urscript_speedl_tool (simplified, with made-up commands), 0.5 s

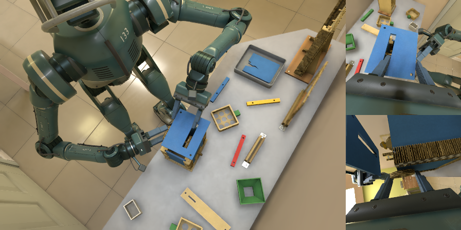R -135 916 279, 89 13 45, -7 99 -15, 61. L -55 823 294, -33 72 -61, -88 -1 47, 67. Base. Camera 1045, -11 93 35, 99 11 0

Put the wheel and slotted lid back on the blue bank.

right: speedl(in_tool([0.000, 0.000, 0.000, 0.00, 0.00, 0.00]), a=5)
right: rq_move(129)
left: speedl(in_tool([-0.040, 0.016, 0.065, 0.00, 0.00, 0.00]), a=5)
left: rq_move(101)
set_base([0.000, 0.000, 0.000])
